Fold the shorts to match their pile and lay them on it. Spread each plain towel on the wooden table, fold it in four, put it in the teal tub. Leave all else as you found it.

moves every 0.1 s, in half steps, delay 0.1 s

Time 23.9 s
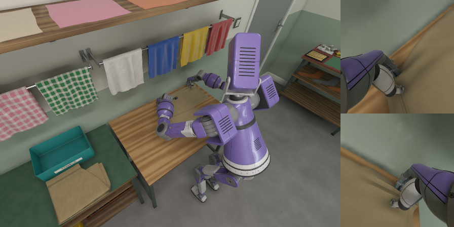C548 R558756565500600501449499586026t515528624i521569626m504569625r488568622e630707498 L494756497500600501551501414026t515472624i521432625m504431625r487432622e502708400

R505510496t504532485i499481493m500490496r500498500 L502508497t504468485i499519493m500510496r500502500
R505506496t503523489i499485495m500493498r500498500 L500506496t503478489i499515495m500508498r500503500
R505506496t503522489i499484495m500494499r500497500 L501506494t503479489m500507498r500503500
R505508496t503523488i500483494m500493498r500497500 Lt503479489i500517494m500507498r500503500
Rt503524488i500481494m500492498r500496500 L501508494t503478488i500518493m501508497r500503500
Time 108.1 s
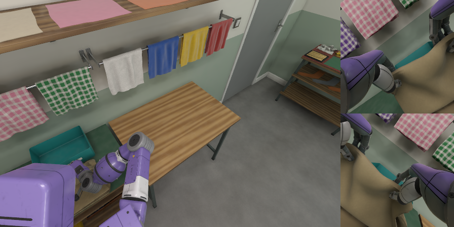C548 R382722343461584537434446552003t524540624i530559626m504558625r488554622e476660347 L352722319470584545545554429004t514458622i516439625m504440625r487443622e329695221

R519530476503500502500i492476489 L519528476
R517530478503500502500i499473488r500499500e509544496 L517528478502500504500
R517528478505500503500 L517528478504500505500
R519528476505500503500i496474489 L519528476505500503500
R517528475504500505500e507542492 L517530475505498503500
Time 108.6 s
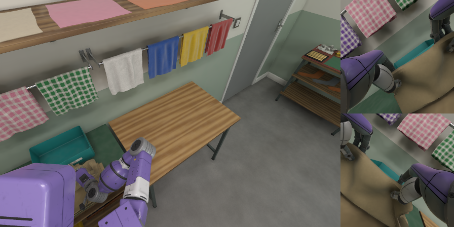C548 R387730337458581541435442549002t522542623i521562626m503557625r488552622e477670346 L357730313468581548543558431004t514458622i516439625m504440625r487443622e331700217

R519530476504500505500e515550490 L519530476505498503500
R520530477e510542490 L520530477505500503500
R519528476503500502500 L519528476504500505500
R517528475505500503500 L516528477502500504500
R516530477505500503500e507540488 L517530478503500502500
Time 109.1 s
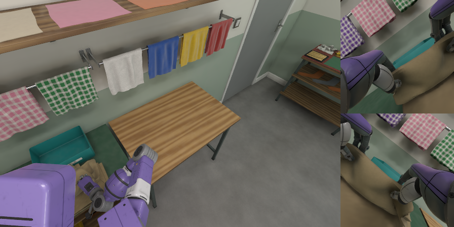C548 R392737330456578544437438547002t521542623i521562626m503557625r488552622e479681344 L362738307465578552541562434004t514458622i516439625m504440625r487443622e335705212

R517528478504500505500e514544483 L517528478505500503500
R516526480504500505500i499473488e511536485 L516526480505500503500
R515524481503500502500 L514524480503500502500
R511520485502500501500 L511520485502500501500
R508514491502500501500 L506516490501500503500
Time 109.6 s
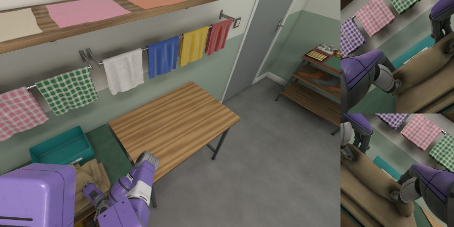C548 R396744324453575546439435545002t521542623i520562626m503557625r488552622e481691340 L366744301463575555540566436004t514458622i516439625m504440625r487443623e338710209

R503508495 L503510495r501507497
hold
hold
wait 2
R503498499 L500502500
R504496498502500501500 L501498498500498500500
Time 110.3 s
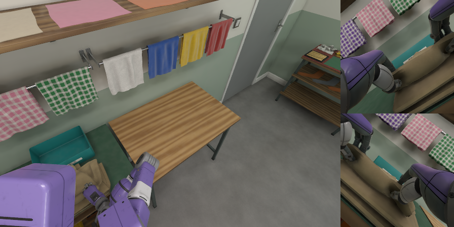C548 R397746323453575547439434544002t521542623i520562626m503557625r488552622e481693339 L367745300462574555539567437004t514458622i516439625m504440625r488444622e339711208

R505492496 L503494495502498501500e498498503
R506490494502500501500e512508495 L504492493503500502500
R507490492502502504500e517514491 L504492493503500502500
R509492489504502505500e515516490 L508494491503500502500
R510496487506500506500 L509498489505500503500
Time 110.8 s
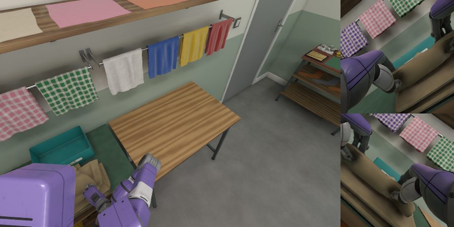C548 R399743322452573549441432543002t521542623i520562626m503557625r488552622e484694339 L368743299461573557538569438004t514458622i516439625m504440625r488444622e339711208

R510504487507500504500 L510504487506500506500
R510506487505500503500 L510504487506500506500m500512495
R509506489504500505500e510518490 L510506490505500503500
R508506491504500505500e514520487 L508506491503500502500m501512495
R506504494503500502500e513516489 L506504494503498502500i504524490
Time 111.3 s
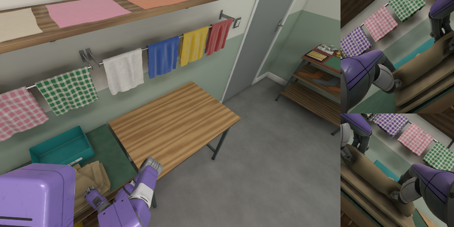C548 R401744319449568552443428539002t521542623i520562626m503557625r488552622e485698336 L370745296459568560535573441003t514458622i516439625m503441625r488444622e341712206

L502502497
R501500498 L501500498500500500500
hold
L500500500
Rt500533481i500474488 Lt505471485i504522491m501511495
Rt498525488i500479492m501492497r500501500 Lt504478490i504518493m500508496r500504498
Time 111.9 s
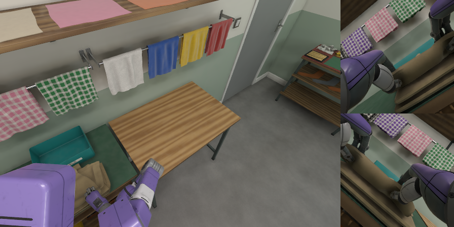C548 R401744318449567553444427539002t521542623i520562626m503557625r488552622e487700335 L371745295458567561535574442003t514458622i516439625m504441625r488444622e341713206

Rt496507497i501489497m501498499r500505500 Lt503481492i502516494
R501500498t495492501i502498499m501503500r500508499 Lt501487495i500512496m500506497r500502499
Rt494491501i501499499m501503500r500507499 L503498499t500499499i501506498m501501499r500497500
Rt494492501m500503500r500504500 Lt499506502i502501500m500499500r500494500
Ri500500499 Lt499507502i501500500m500499500
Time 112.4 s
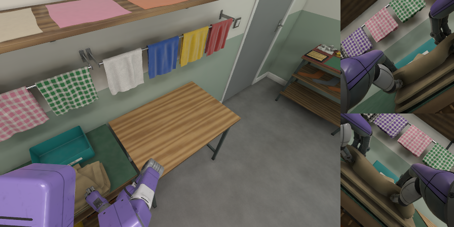C548 R401744318449567553444427539010t517535624i521560626m504560625r488560621e487700335 L371745295458567561535574442006t516461623i520439626m504440625r487443622e341713206

Rt498498500 Lt499506501m500499500
Rt499497499i500502500m500502500r500502500 Lt499505500i500499499m500498500r500498500
Rt499496499i500503500m500502500r500503500 Lt500506500i500497500m500497500r500497500
R501500498t501499500m500502500 Lt500502500i500497500m500497500
Rt502501500i500502500 L501500498
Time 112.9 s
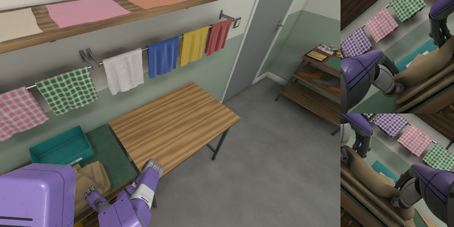C548 R401744318449567553444427539019t513528624i521562625m504563625r488563622e487700335 L371745295458567561535574442018t515471625i521438625m504438625r487437622e341713206

Rt502499500i500504500m500504500r500504500 Lt500501500i500497500m500497500r500497500
Lt500502500i500497500m500497500r500496500
hold
hold
Rt500497500i500503500m500503500r500503500 Lt500502500i500498500m500498500r500499500
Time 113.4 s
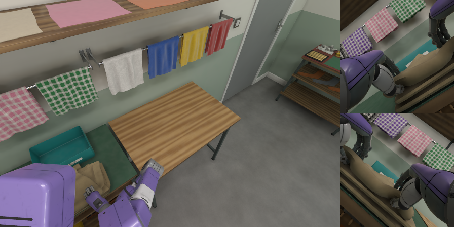C548 R402744318449567553444427539025t515527624i521567625m504567625r488568622e487701334 L371745295458567561535574442025t515473625i521433625m504433625r487432622e341713206

Lt500504500i500496500m500496500r500497500
R501500498
L501498498
Rt500499500
L500500500
hold
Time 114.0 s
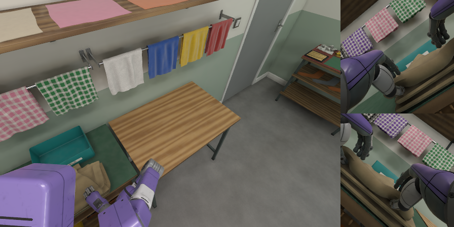C548 R402744317449567553444427539031t515523624i521570625m504570625r487571622e487701334 L371744294458567561535574442032t514477625i521430625m504429625r487429622e341713205

hold
R508496493t500498500i500502500m500502500r500502500 L505498491t501502500i500498500m500498500r500498500
R517494487t500497500i500504500m500503500r500503500 L511494481
R519488488t500496500i500504500m500504500r500504500 L510488478t500504500i500497500m500497500r500496500
R514480492e524498495 L506480482t500503500
R507464504e529492498 L497466494
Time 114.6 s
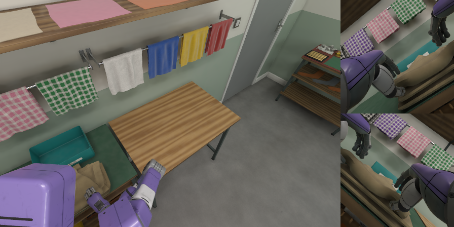C548 R405742315449567553444427539038t515520624i521574625m504574625r487574622e489701334 L373742291458567561535574442038t515480625i521427625m504427625r487426622e342713203

R499452513e524480507 L487452506e482480503
R490452525495502497500e513470514 L478452515495500497500e476472509
R485458533487506495500e506464517 L469458521491498492500
R481466540484506495500e502462520 L465466528488498489500
R478468545484506495500 L462468534488498489500
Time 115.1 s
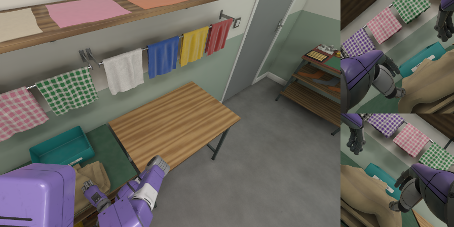C548 R403731321452572550443431545040t515519624i521574625m504574625r487575622e494695336 L368731294460572557538570439040t515481625i521426625m504426625r487425622e337708204

R476470549483508493500 L461470535488498489500
R477470547483506493500 L461472535487498490500
R481470545483506490500 L461470531484498488500
R485470542480508486500 L466468527481498485500e477458524
R488470537480508484500 L471470522480498484500e478458526
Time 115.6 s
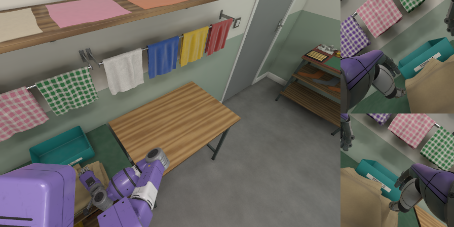C548 R398723333461583540441444559040t515519624i521574625m504575625r487575622e494684341 L357724303468583546547556431040t515481625i521426625m504426625r487425622e331699209

R490470533479508481500e488450516 L472470521477498484500e482462527
R491470532479508481500e488450514 L475470520477498484500e484464528
R491470532479508481500e487454511 L476470518477496484500e486464529
R494470531479508481500 L476472518475496483500e487464530
R494470531479506481500 L476472518478498483500
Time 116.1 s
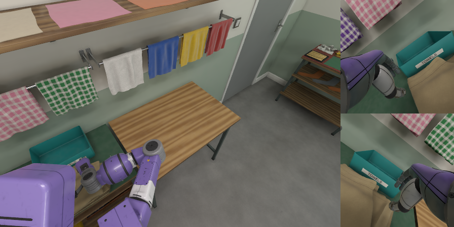C548 R396716342479595524439468572040t515519624i521574625m504575625r487575622e491672344 L350716307481595525556532423040t515481625i521426625m504426625r487425622e326689216

R495476529480506484500 L479474516480498484500
R494476527481506485500 L480474514480498486500
R495480520486504488500 L484480512485498489500
R496486514491504492500 L488486509491498492500
R499494506496502495500 L495494504495500497500
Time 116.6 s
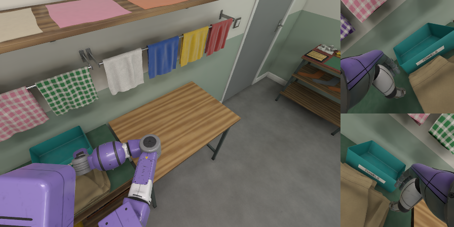C548 R395709348493599509439489579040t515519624i521574625m504575625r487575622e487664346 L346710311494599509560511421040t515481625i521426625m504426625r487425622e324681223

L499498502
R500500500500500500500
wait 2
B500498500
B501494500
B501490500
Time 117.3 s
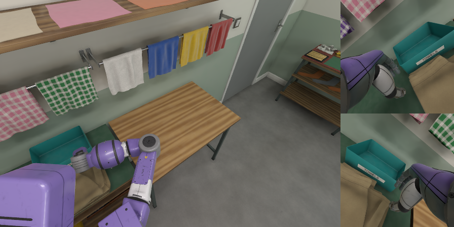C548 R395709349495600507440491579040t515519624i521574625m504575625r487575622e486663346 L345709311494600507560509420040t515481625i521426625m504426625r487425622e325681225

B502487500
B502484500
B502480500
B503476500
B503473500
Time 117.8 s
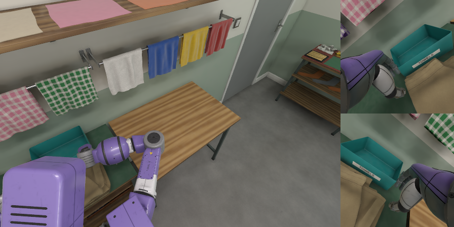C548 R400709354495600507440491579040t515519624i521574625m504575625r487575622e492663352 L351709316494600507560509420040t515481625i521426625m504426625r487425622e330681230

B504471499
B504469499
B504467500
B504465500
B504463500
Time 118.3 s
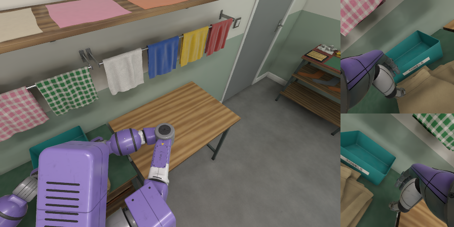C548 R412709366495600507440491579040t515519624i521574625m504575625r487575622e504663363 L363709328494600507560509420040t515481625i521426625m504426625r487425622e342681242

B505462500
B505462500
B505462500
B504462500
B504463500
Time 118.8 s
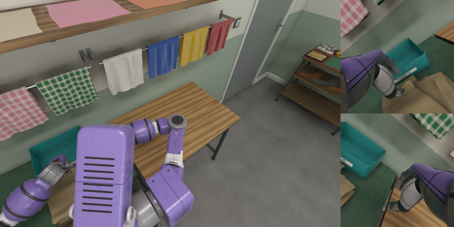C548 R428709381495600507440491579040t515519624i521574625m504575625r487575622e519663378 L378709343494600507560509420040t515481625i521426625m504426625r487425622e357681256

B504464499
B504465499
B504467500
B504469500
B504471500
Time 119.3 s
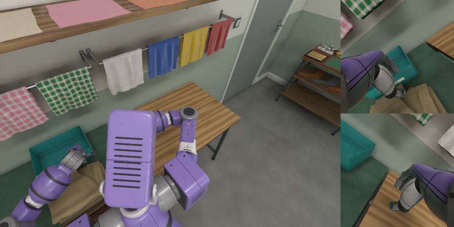C548 R442709394495600507440491579040t515519624i521574625m504575625r487575622e533663391 L392709357494600507560509420040t515481625i521426625m504426625r487425622e371681270

B503474500
B503477500
B503480500
B502483500
B501487500
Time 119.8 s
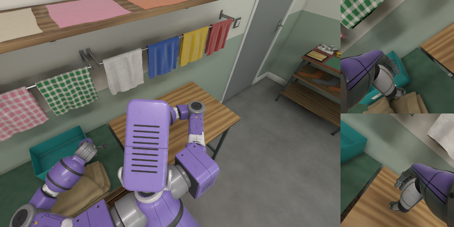C548 R452709404495600507440491579040t515519624i521574625m504575625r487575622e543663401 L402709366494600507560509420040t515481625i521426625m504426625r487425622e381681280

B501491500
B501495500
B501498500
B501498500
B501495500
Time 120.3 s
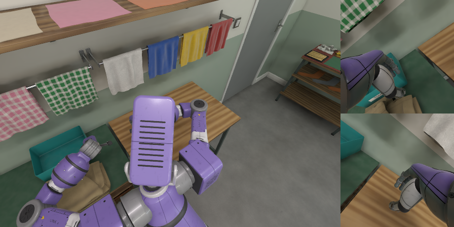C548 R455709407495600507440491579040t515519624i521574625m504575625r487575622e546663404 L406709370494600507560509420040t515481625i521426625m504426625r487425622e384681283

B502493500
B503492500
B503492500
B502494500
hold
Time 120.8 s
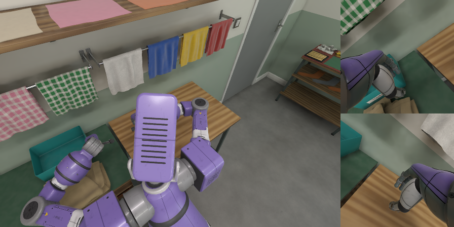C548 R457709410495600507440491579040t515519624i521574625m504575625r487575622e548663407 L408709373494600507560509420040t515481624i521426625m504426625r487425622e386681286

hold
hold
hold
hold
hold
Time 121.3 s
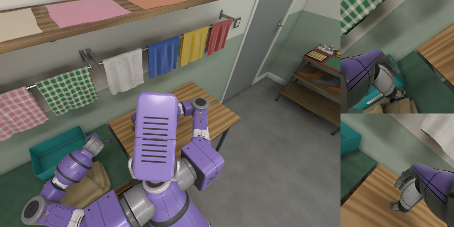C548 R457709411495600507440491579040t515519624i521574625m504575625r487575622e549663408 L408709373494600507560509420040t515481625i521426625m504426625r487425622e387681286

hold
hold
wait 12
R506496510504498505500 L508496509505502503500
R512492519508496509500 L515492522510504506500
R521488531513496514500 L526488536517504510500
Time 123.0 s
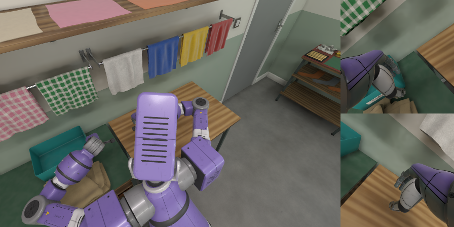C548 R458709412493599509440489579040t515519624i521574625m504575625r487575622e550663407 L408709374493599509559511420040t515481625i521426625m504426625r487425622e387681287

R528484544519494518500 L535484548522506513500
R533482554522492522500 L544482560528508516500
R538482562523492525500 L549480568530508515500e521516551
R543480566524492526500 L553480572532510516500e526516554
R542480564524490526500 L551480571531510518500e529516554
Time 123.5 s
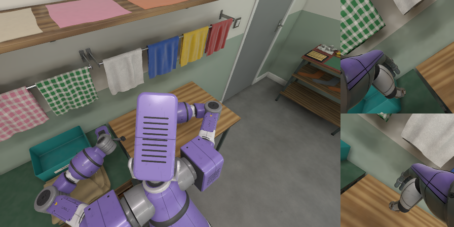C548 R465704425475594525439465571040t515519624i521574625m504575625r487575622e568665402 L418704389483594531551535422040t515481624i521426625m504426625r487425622e391685298

R540480563524490526500 L551482571531508518500e533518551
R540482563524492526500 L548482569532508516500e535518548
R537482561526492527500 L545480566532510516500e532518541
R532484553524492526500 L540484558529510517500e529518533
R527484548524492526500 L534484552531510518500e526516527
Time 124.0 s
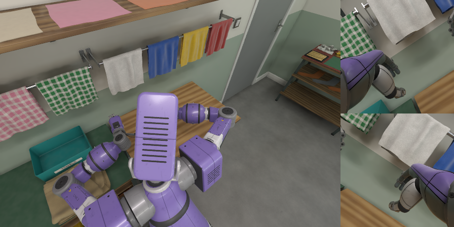C548 R475698443451577542446436554040t515519624i521574625m504575625r487575622e584666393 L431698409473577558537564433040t515481625i521426625m504426625r487425622e400689311

R523484541525490524500 L527484546532510516500e521514519
R516486532525490524500 L517486535530508515500e516516509
R508486526524492526500 L510486527530508515500e512514503
R500488516524496526500 L502486517532504516500e510516499
R495488509524500526500t500501500m500499500r500499500 L497488510532500516500t500499500r500501500
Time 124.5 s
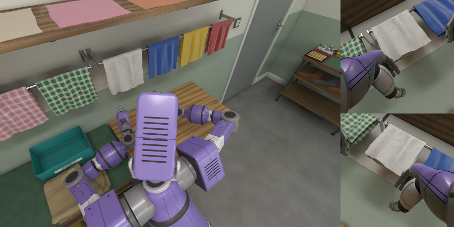C548 R480693454433552552459415533040t515519624i521574625m504575625r487575622e587670390 L438693421468552579520585452040t515481625i521426625m504426625r487425622e405693316

R493486505525502528500e480540507 L496488507532498516500
R494486503525504528500i500499500e474542508 L496490507532496516500
R494490503523504527500 L494490506532494516500m500501500
R491490504525506528500 L495488504535494516500i500501500
R490492501525506528500t500504500m500499500 L497492505535496516500
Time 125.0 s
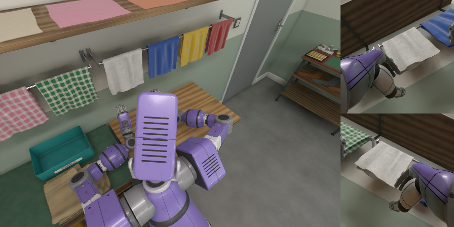C548 R478688455424521562483402512038t515520624i521573625m504574625r487574622e582679392 L436688424460521589506598480039t515480625i521426625m504426625r487426622e409698317

R492492502524506526500t500501500r500499500 L496492507532496516500t500499500r500501500
R492490502524506526500t500503500i500498500m500498500 L497490505530494515500
R490490501523504527500t500499500i500499500m500499500 L497490505532494516500i500501500e530498529
R490490501523504527500 L496490507532494516500e532494532
R489490503523506527500 L496490507532496516500t500499500r500501500
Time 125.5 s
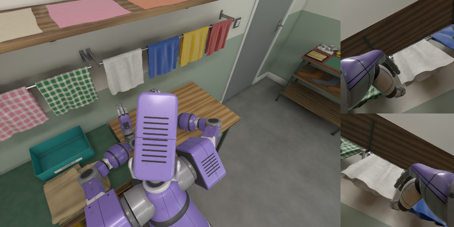C548 R476684456427486567509401489034t515523624i521572625m504572625r488573622e570691394 L435684425455486588491599511037t515479625i521427625m504427625r487427622e417700322

R489492503523506527500 L496492507533496515500m500501500
R489490503523506527500 L496492507533494515500
R491492504523506525500 L498492508529494514500
R492492502519504523500r500499500 L496492507525494512500
R493492500515504518500t500504500i500499500m500499500 L496492507520496509500
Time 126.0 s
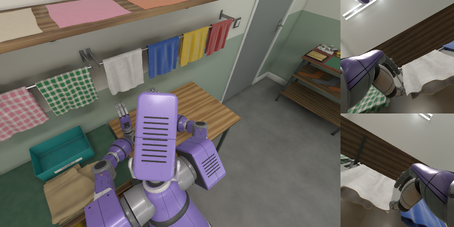C548 R474681457438454563531411466036t515521624i521572625m504572625r488573622e552700396 L435681427456454577476589540036t515479625i521428625m504428625r487427622e430699333

R495496501509504512500t500501500i500500501m501500500 L498494503515498506500
R496498502506502506500m500501500 L497498501507498504500
R499498502m500501500
Rt500499500
L500500500
